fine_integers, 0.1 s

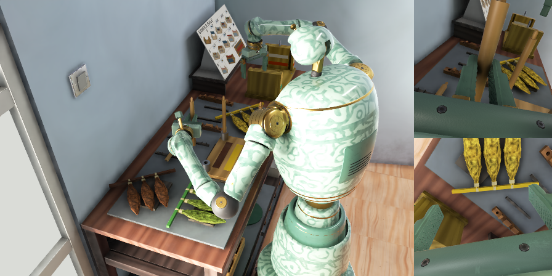R 505 -68 281, -1 0 -100, 6 100 0, 110. L 438 327 238, 68 -73 -8, -73 -68 -1, 15. Base. Camera -717 1042 1156, 66 -45 -60, -59 -81 -5
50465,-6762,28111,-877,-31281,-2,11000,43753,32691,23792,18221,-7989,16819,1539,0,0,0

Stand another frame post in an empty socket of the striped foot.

50464,-6780,28118,-877,-31291,7,11000,38844,33502,23549,17805,-7213,17735,0,13,-4,-1
